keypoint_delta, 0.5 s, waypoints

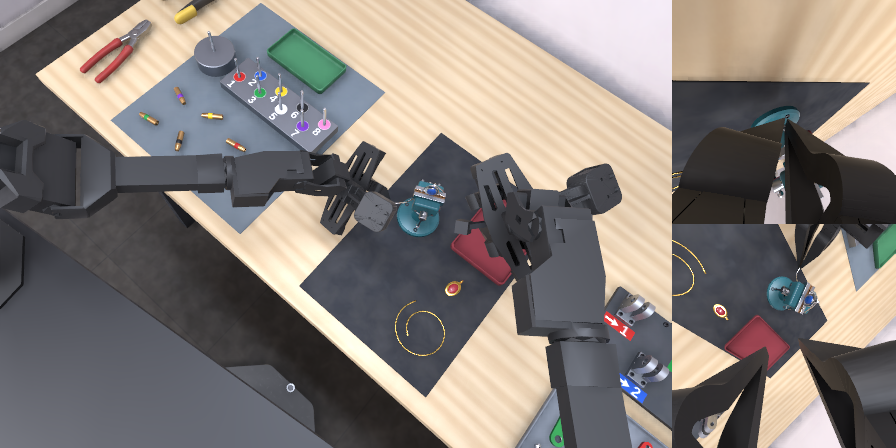R 222 574 241, 1 90 43, -41 -39 83, 30. L 114 729 334, 70 70 12, 44 -55 71, 2. Camera 771, 4 93 37, 100 -4 0

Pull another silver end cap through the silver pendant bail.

R500500500500500500500500500 L500500500506494509495508492
